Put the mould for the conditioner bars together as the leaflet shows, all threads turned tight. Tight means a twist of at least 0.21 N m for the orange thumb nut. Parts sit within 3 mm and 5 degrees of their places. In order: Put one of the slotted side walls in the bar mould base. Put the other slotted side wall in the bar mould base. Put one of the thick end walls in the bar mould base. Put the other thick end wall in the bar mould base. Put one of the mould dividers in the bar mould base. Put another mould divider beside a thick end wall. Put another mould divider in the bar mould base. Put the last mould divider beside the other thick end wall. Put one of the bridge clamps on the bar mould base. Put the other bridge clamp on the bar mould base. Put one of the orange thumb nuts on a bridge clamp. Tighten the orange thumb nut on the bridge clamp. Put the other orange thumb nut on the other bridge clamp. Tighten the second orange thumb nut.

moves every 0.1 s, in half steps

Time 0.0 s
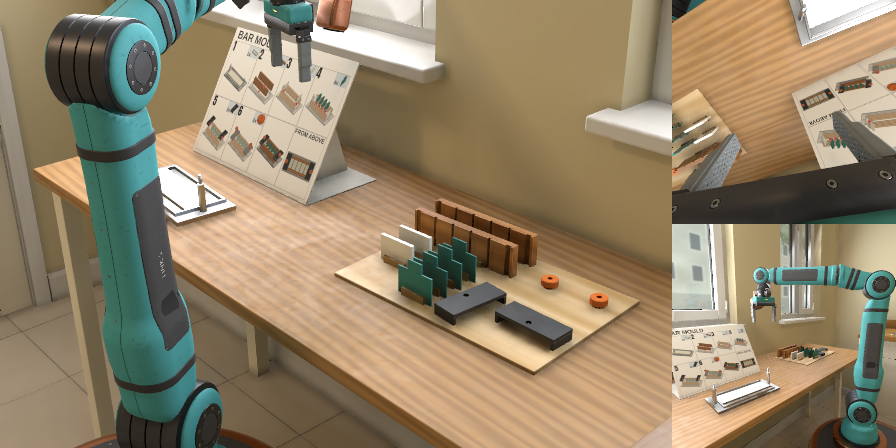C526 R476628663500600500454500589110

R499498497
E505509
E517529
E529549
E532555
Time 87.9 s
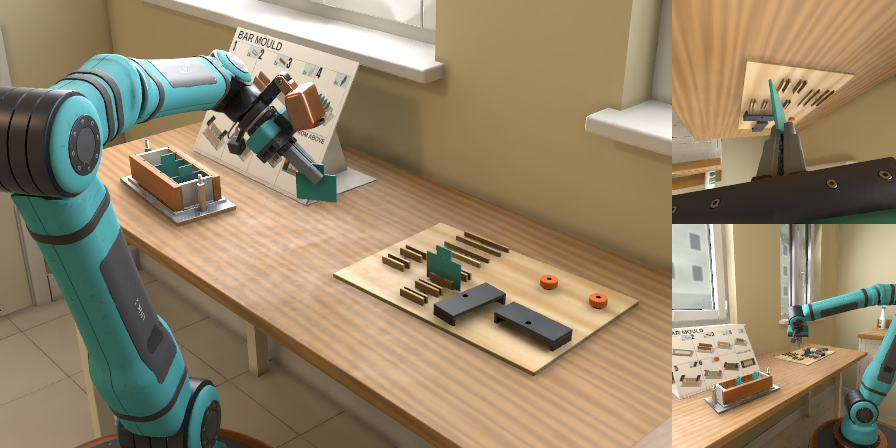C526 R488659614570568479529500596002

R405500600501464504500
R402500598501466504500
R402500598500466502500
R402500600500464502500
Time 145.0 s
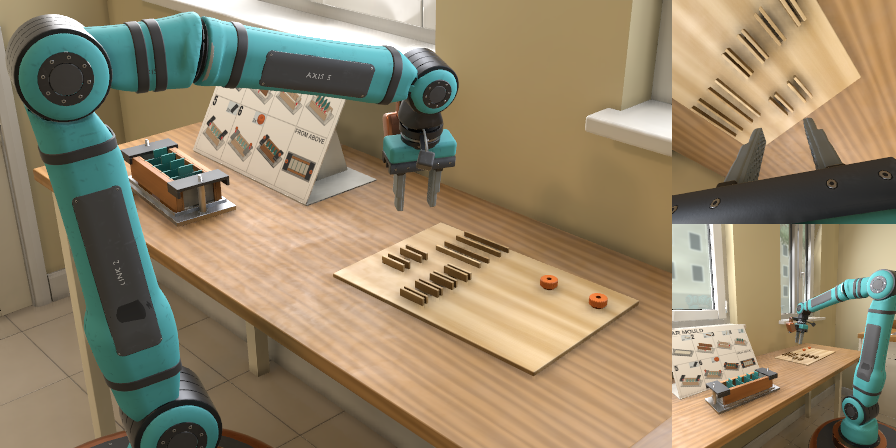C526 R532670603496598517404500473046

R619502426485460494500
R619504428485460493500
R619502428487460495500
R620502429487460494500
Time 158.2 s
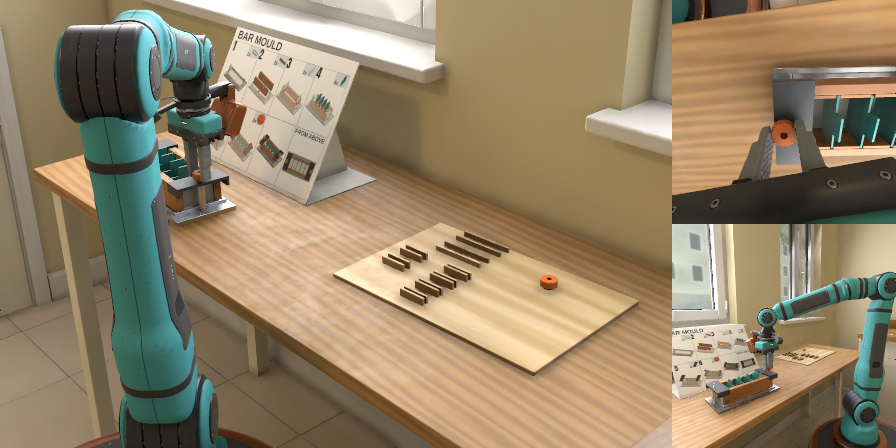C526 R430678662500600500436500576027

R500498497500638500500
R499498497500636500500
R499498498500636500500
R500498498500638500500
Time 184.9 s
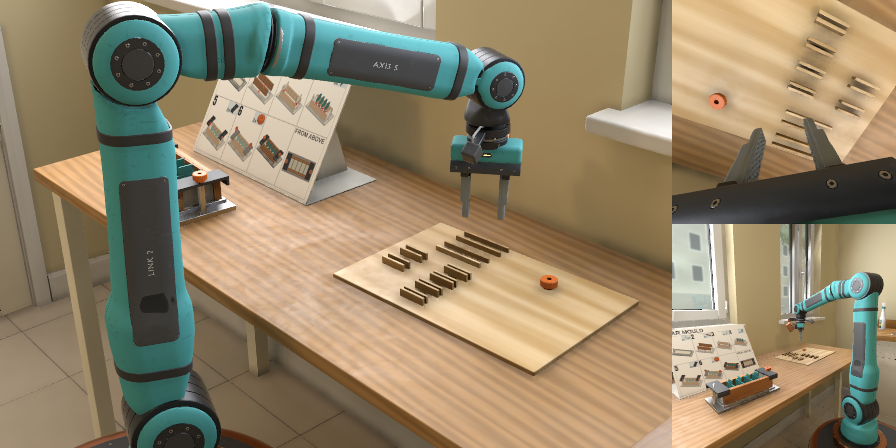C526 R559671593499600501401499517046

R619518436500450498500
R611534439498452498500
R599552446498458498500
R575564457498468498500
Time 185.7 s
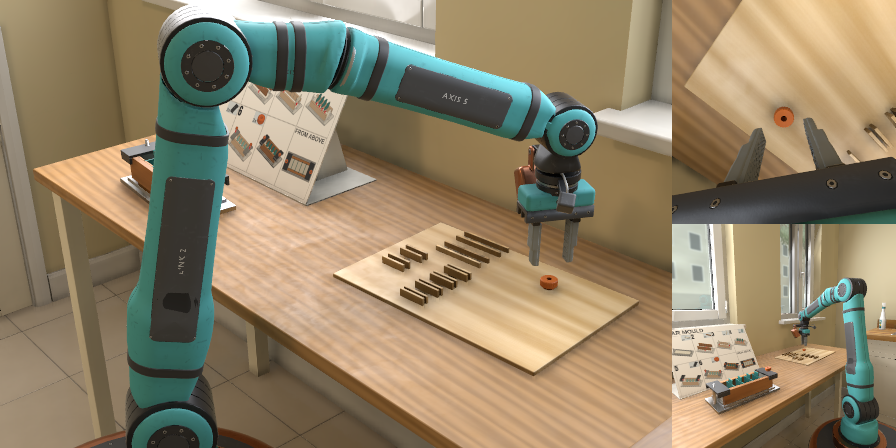C526 R583685580500600501401500483046

hold
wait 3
R498498502
R497498504
hold
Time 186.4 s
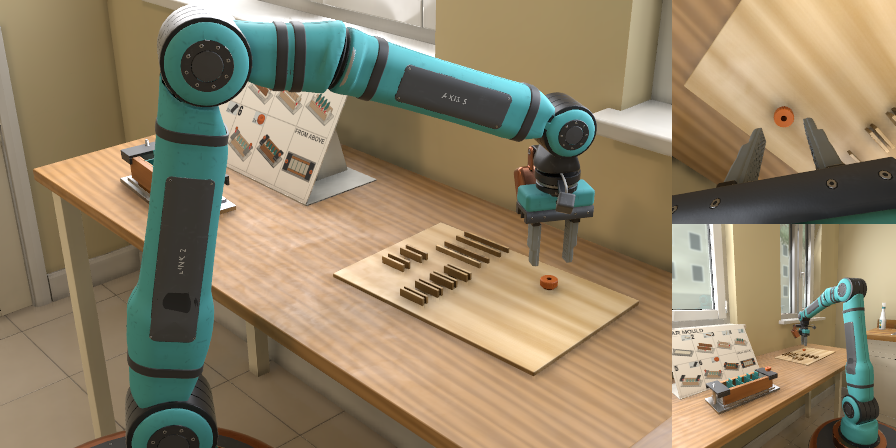C526 R583685581500600501401500483046

hold
hold
R498496500
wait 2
R498518500
R498540500
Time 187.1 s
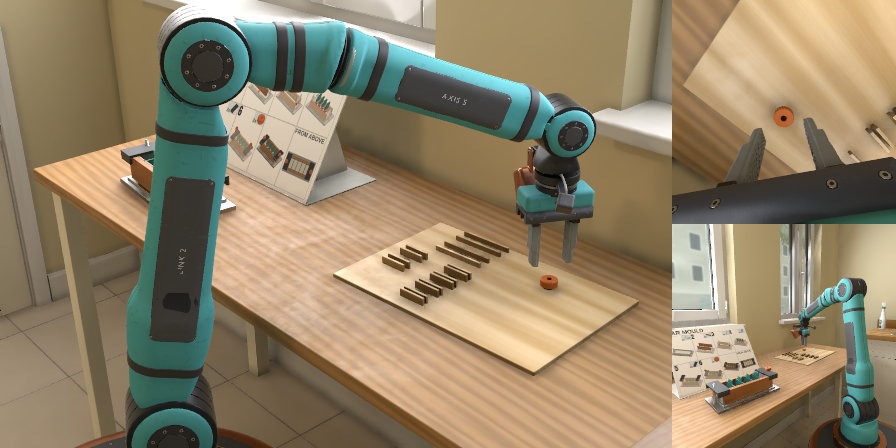C526 R583687581500600501401500483046

R498556498
R498554498
R496536497
hold
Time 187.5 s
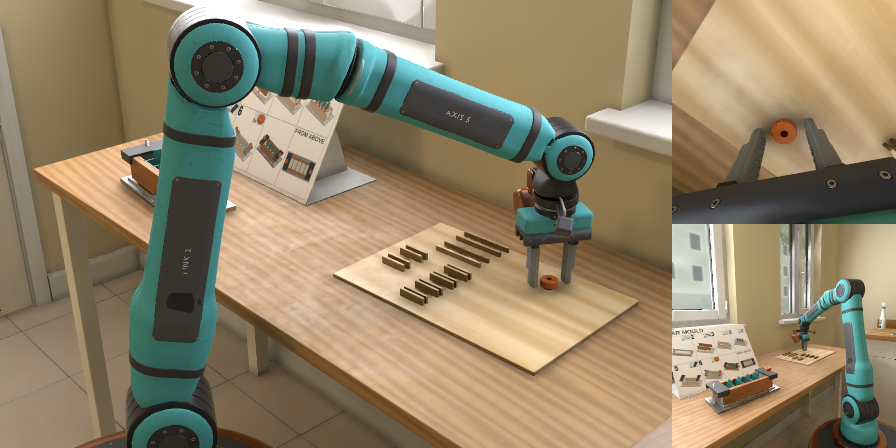C526 R583695580500600501401500483046

hold
R498496502498500500460
R498498502498500500460
R498498502500500500464
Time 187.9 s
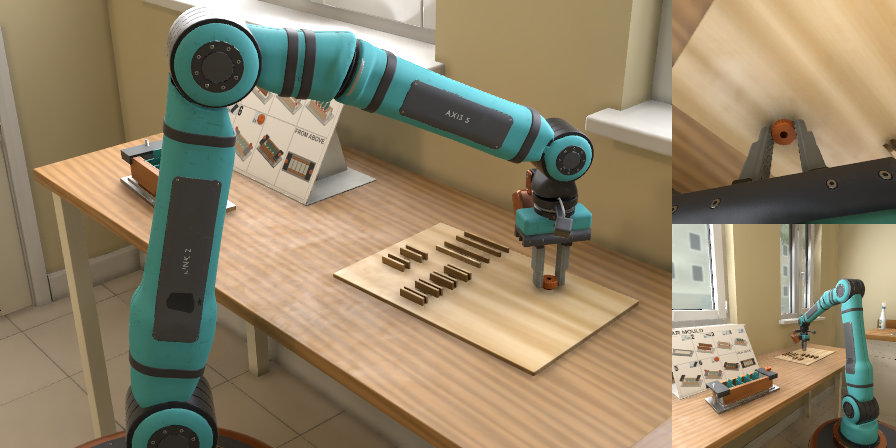C526 R582695580500600500401500483027

R498498500
hold
hold
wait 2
R498468500
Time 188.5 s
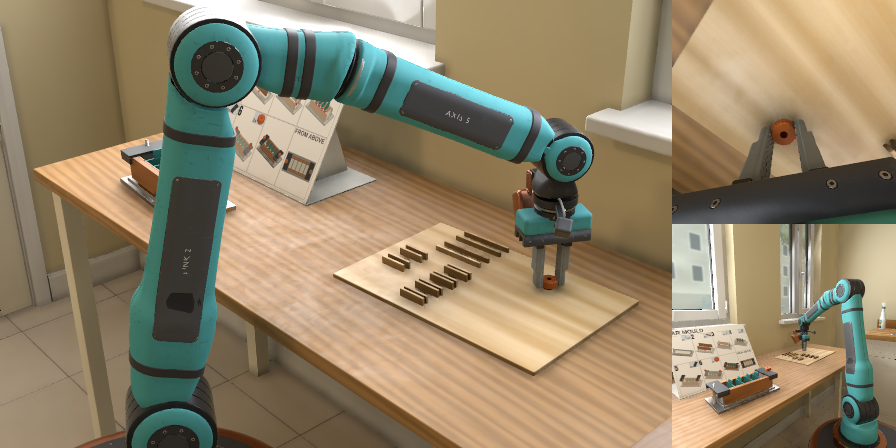C526 R582695580500600500401500483026

R496438501
R484406509500494500500
R468398521500486500500
R442406541500474500500
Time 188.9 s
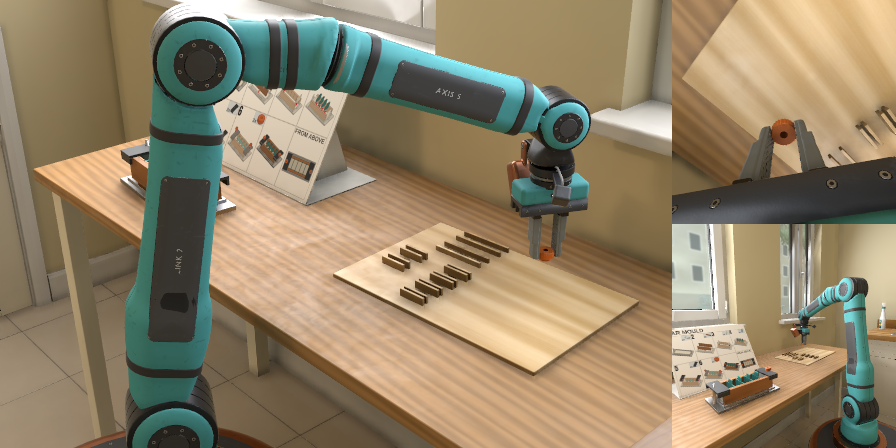C526 R579681582500600500402500478026

R417424559500464500500
R397450574500454500500
R388470578500450500500
R385484580500448500500
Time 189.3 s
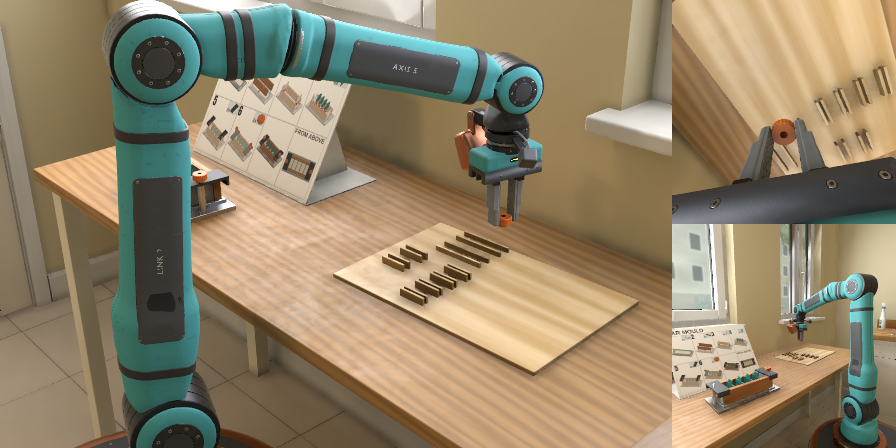C526 R562672595501600500412500453026

R383490581500448500500
R384494580502448501500
R384496583500448503500
R384496581500448503500
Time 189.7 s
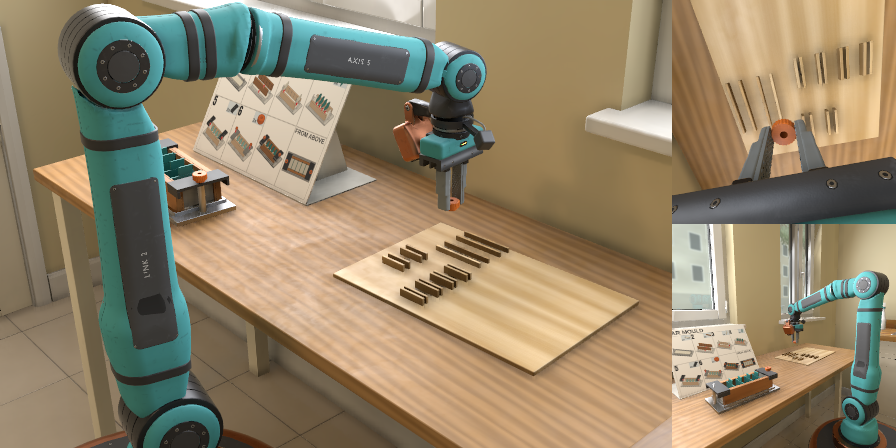C526 R542671609501600499431500428026

R383496581501450501500
R385494581501450501500
R383496581501448502500
R386496581501448502500
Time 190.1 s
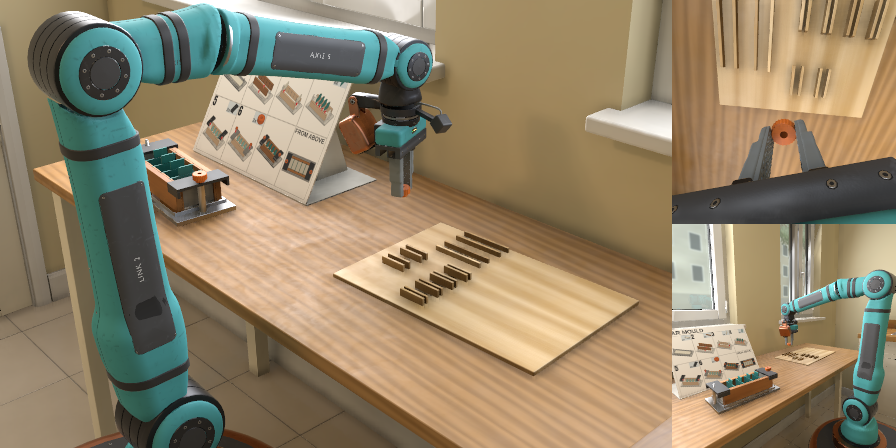C526 R522670623501600499456500410026

R384496581501448502500
R384496579501448502500
R384494581501448502500
R383494581502448501500
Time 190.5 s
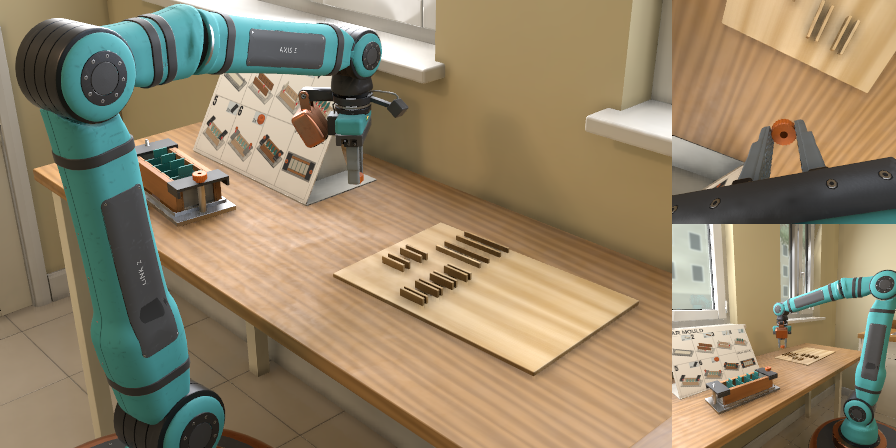C526 R502670637501600499486499401026

R383496582502448502500
R384496580502448502500
R384496581500448502500
R385496582500448502500
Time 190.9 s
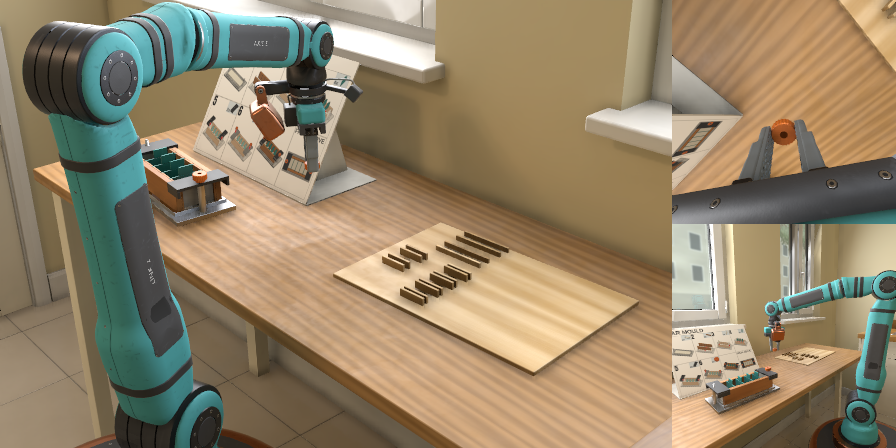C526 R482669651501600499517499402026

R384496581502448502500
R384496581502448502500
R384496580501448502500
R383496581501448503500
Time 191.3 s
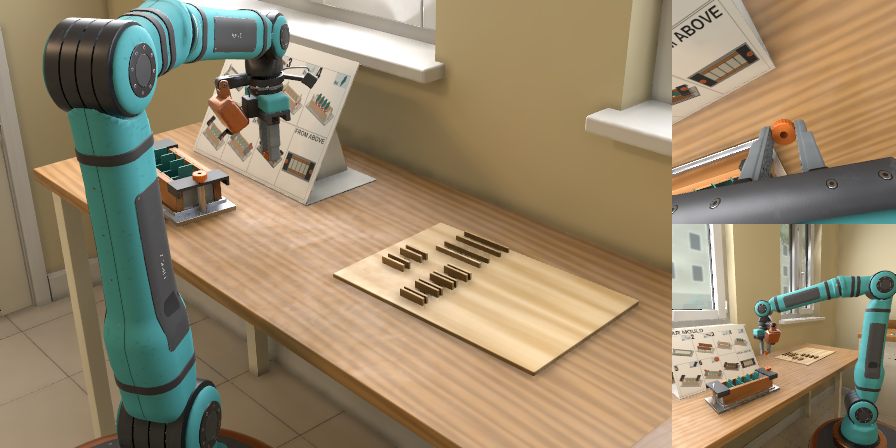C526 R463669665501600500547499412026

R383496581501448503500
R383494582501448503500
R384496580502446501500
R383496580500446500500
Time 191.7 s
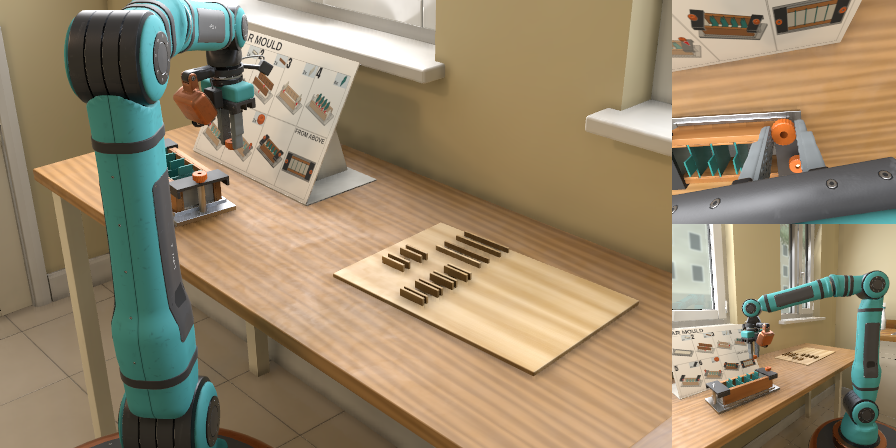C526 R443668680501600500572499431026

R384496580501448501500
R384494581500448503500
R384496582500448503500
R384496581501448502500
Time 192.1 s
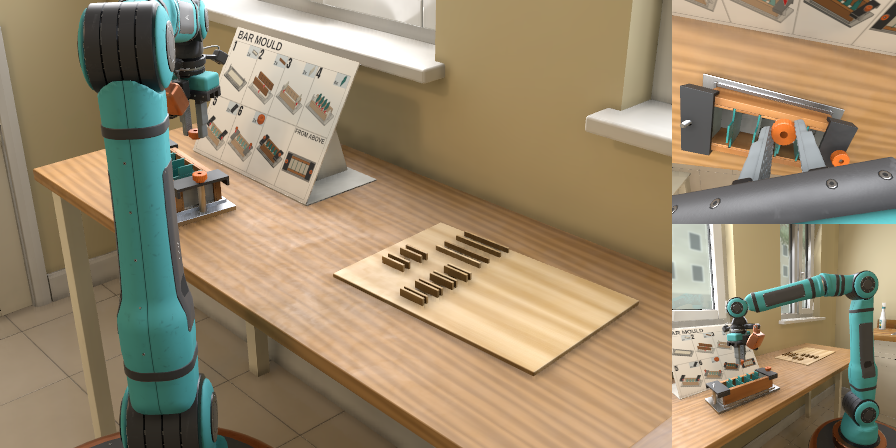C526 R423667694500600499590499457026

R382498581501448502500
R385500581501448502500
R387506579501450502500
R402518568500456500500
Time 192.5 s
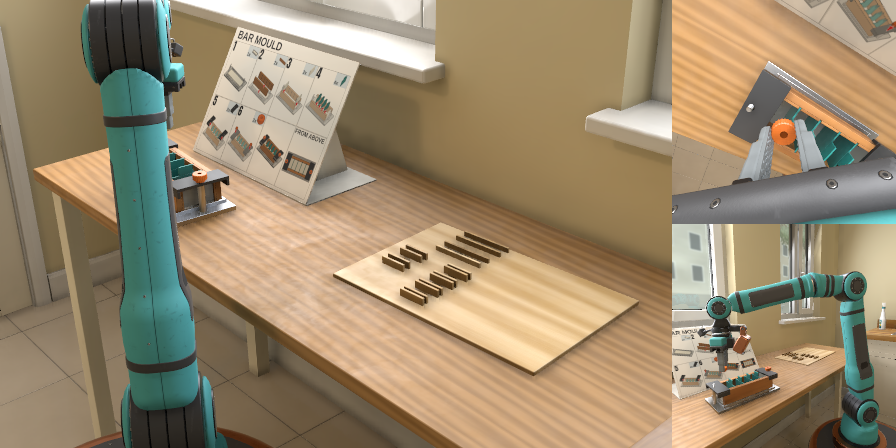C526 R403668708500600499599500486026

R420530553502466500500
R451534531502478500500
R477528513502490502500
R494516502
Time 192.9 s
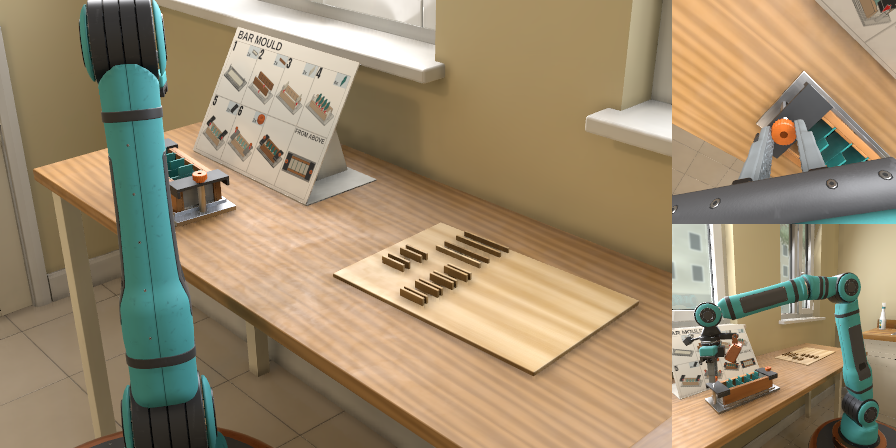C526 R395673713500600500600500499026

hold
R500500498
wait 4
R500498496
hold
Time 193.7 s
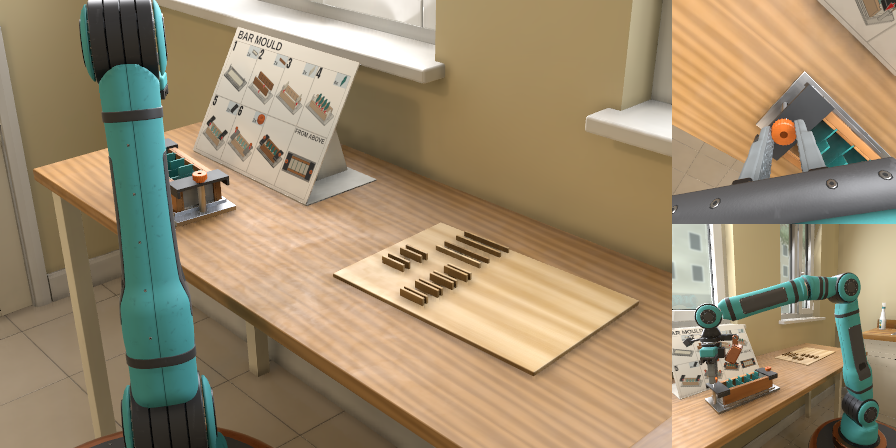C526 R395674713500600500600500499026

hold
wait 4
R500500498
R502502498
R502506498
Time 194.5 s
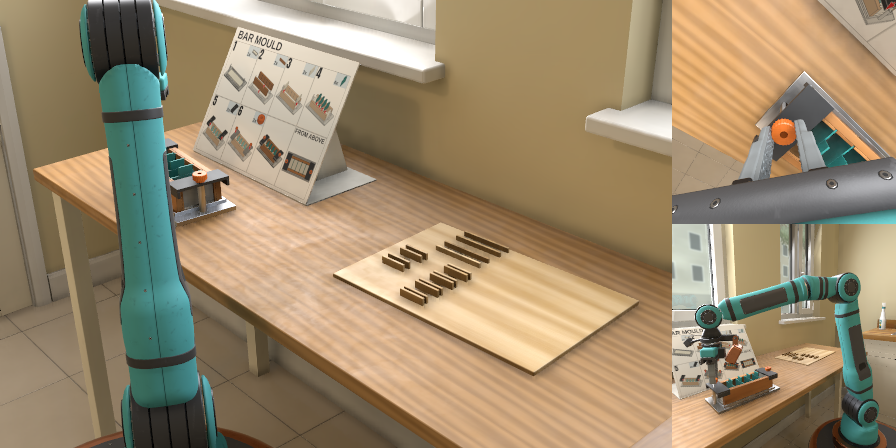C526 R395675713500600500600500499026

R500506498
R500508498
R498510498
R500510496
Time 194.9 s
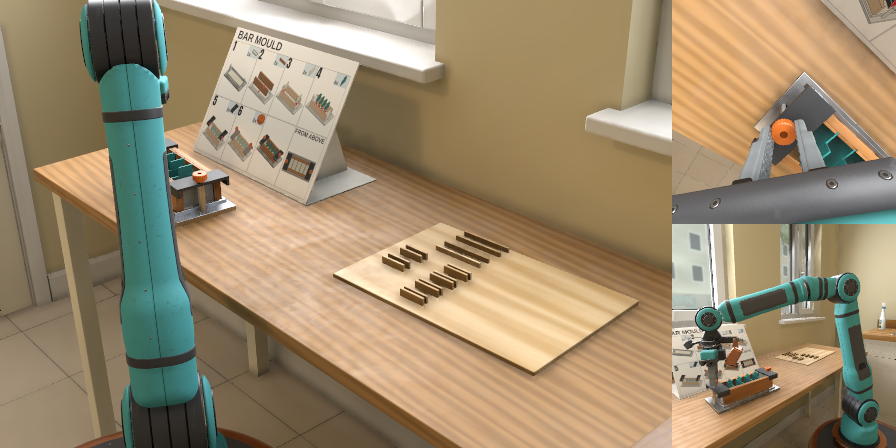C526 R395677713500600500600500499026

R500508496
R500504496
hold
hold
R498500498500546500500
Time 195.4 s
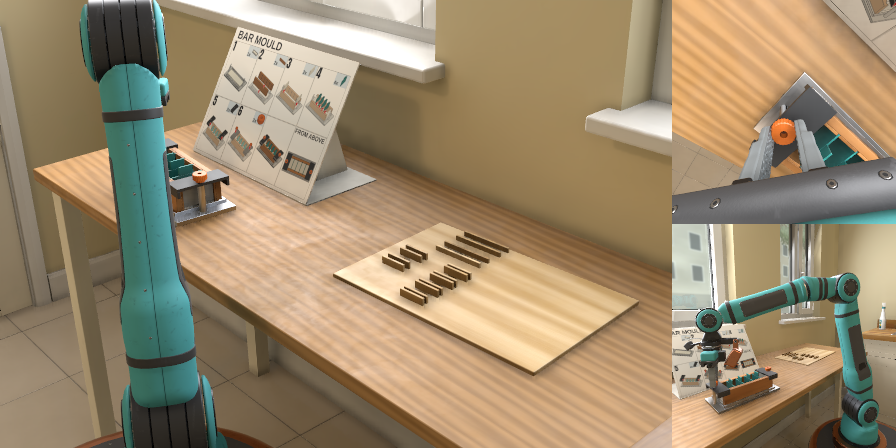C526 R395677713500600500600500498026

R498498498500594500500
R498498498500630500500
R499498496500638500500
R498498496500638500500
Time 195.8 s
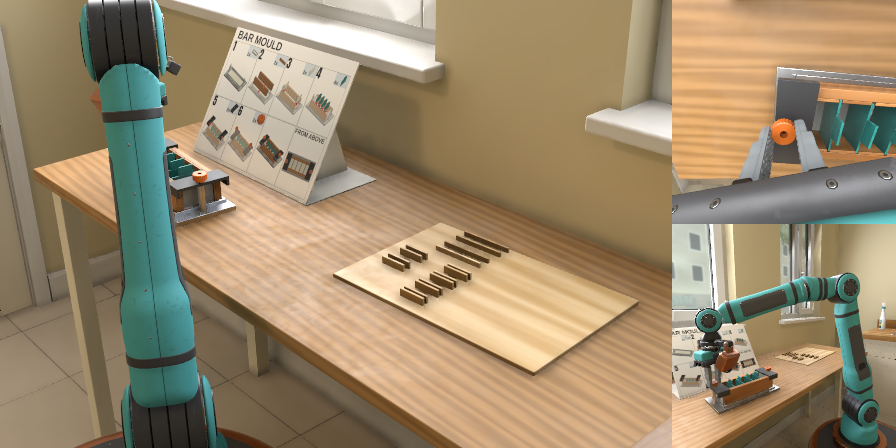C526 R395677713500600500572500431026

R500498497500636500500
R500498497500636500500
R499498497500638500500
R499498498500638500500
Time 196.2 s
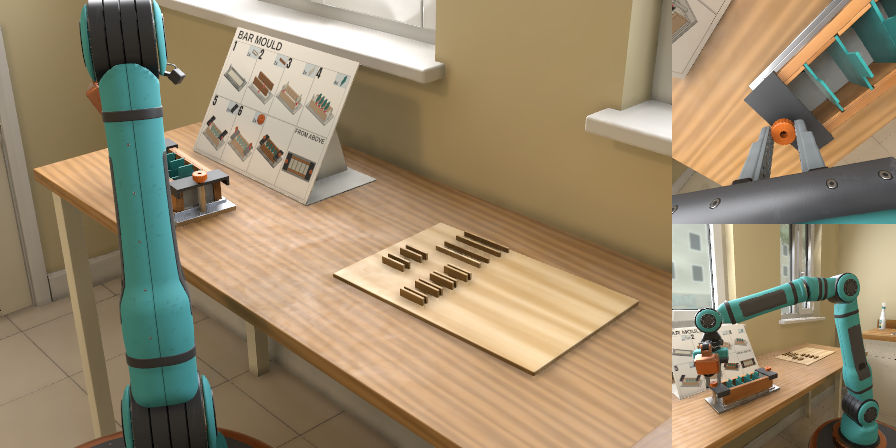C526 R395677714500600500497500400026

R500498496500638500500
R499498496502638500500
R501498496502638499500
R500498496500638500500
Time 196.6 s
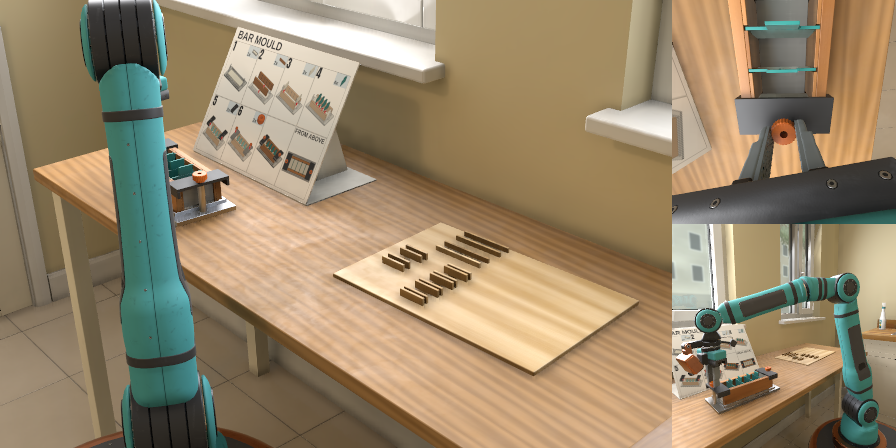C526 R395678714500600500424500435026

R499498496500638500500
R501500496500638500500
R500500496500638500500
R499500496500638500500
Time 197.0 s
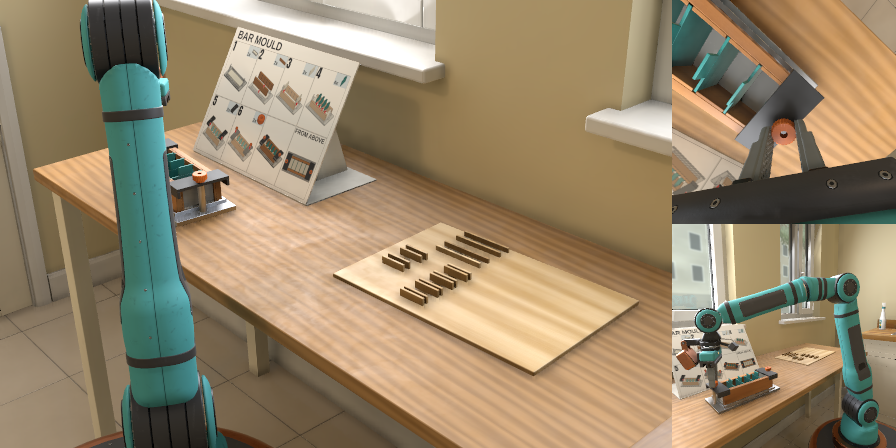C526 R395678714500600500401500513026

R500500496500638500500
R499500496500638500500
R500500496500638500500
R499500496500636500500
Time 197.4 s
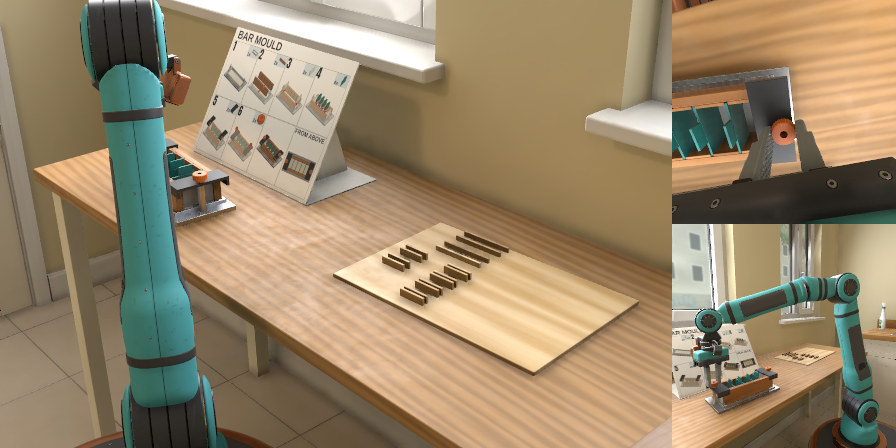C526 R395678714500600500444500583026

R498500496500636500500
R498500495500638500500
R497500495500638500500
R498500496500638500500
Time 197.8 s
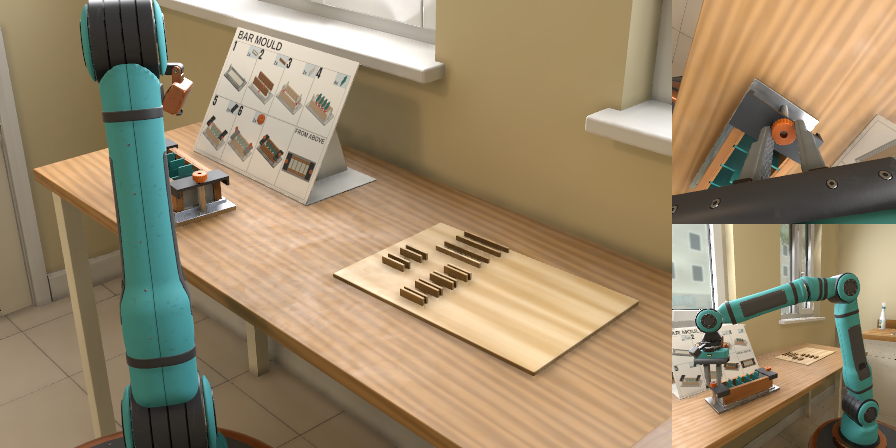C526 R395678714500600500523500597026

R497500496500638500500
R499500496500638500500
R498500497500630500500
R499500496500590500500
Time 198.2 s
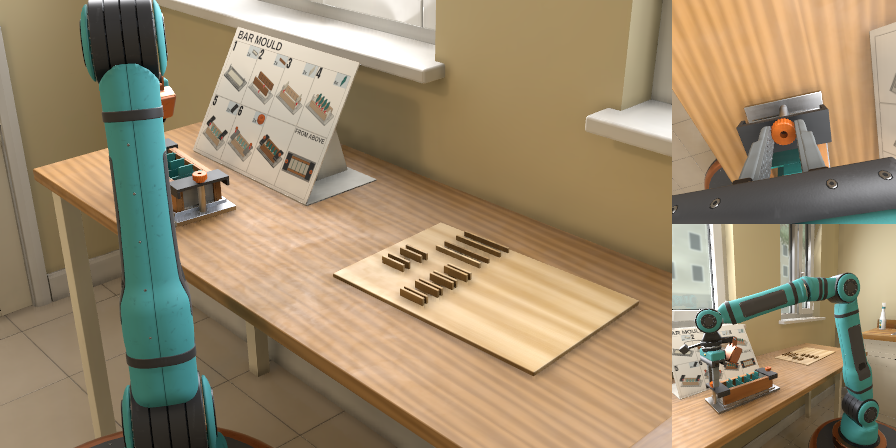C526 R395678713500600500587500550026

R498500496500546500500
hold
hold
hold
R499500497500500500511
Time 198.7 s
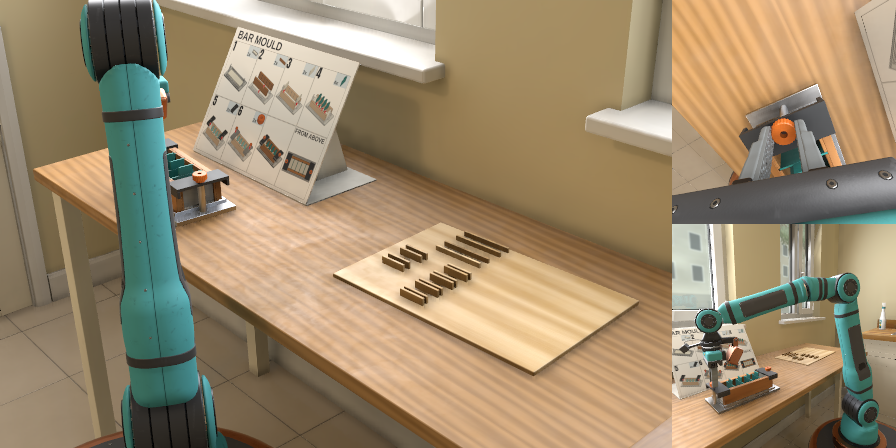C526 R395678713500600500592500539026

hold
R499498497
hold
R499496497500492500500
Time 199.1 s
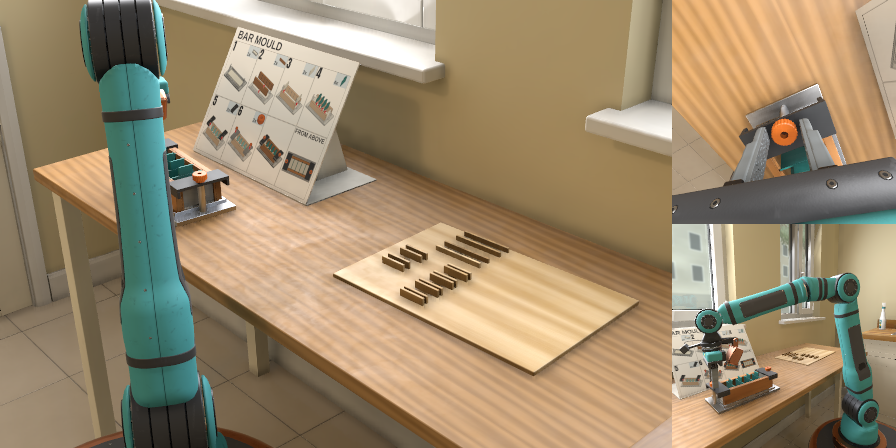C526 R395678713500600500592500539037

R499496497500454500500
R501498498500410500500
R501496498500378500500
R500498497500368500500
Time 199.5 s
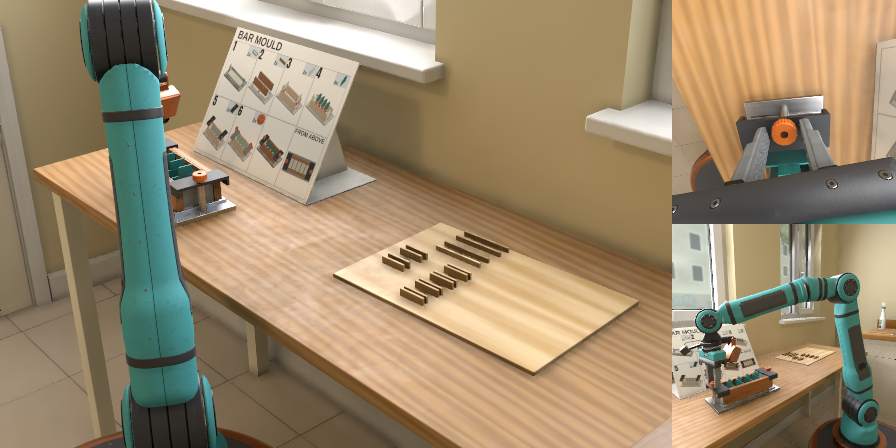C526 R395678713500600500568500574037

R499496499500366500500
R499498498500366500500
R499496498500366500500
R500498498500368500500
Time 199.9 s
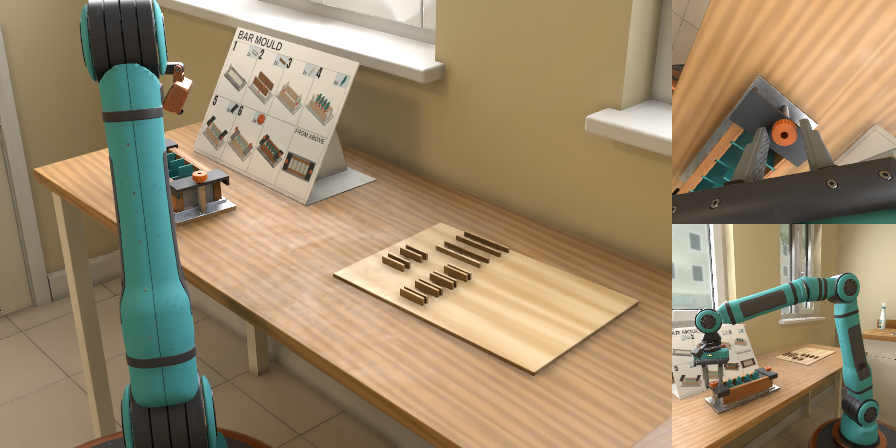C526 R395678713500600500493500600037

R498496498502368500500
R499498498502366501500
R499496497502366501500
R498498499500366500500
